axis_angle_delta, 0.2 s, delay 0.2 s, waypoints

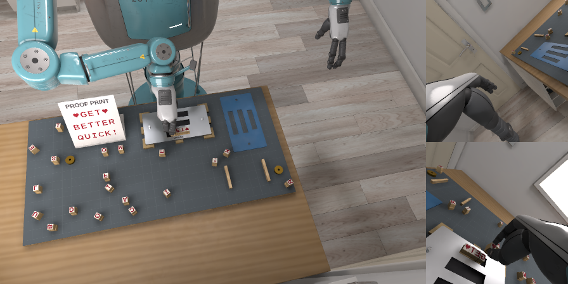R 441 -19 85, 12 -2 -99, 98 -15 12, 2, tips 15 35 124, 16 60 125, 7 44 64. L 311 481 171, 0 0 -100, -100 0 0, 96, tips 15 12 123, 21 -106 124, 4 -106 125. Base. Camera 868 -30 876, -41 14 -90, 22 97 5

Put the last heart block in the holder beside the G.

right position: -1.0 -1.9 -1.5; rotation: -0.08 -0.13 0.99 7.6; gripper: 0.1; thumb: 0.2 1.0 -0.4; index: 0.2 -1.0 -0.4; middle: 0.0 0.1 -0.1
left position: 0.0 0.0 0.0
base: 0.0 -0.1 0.0
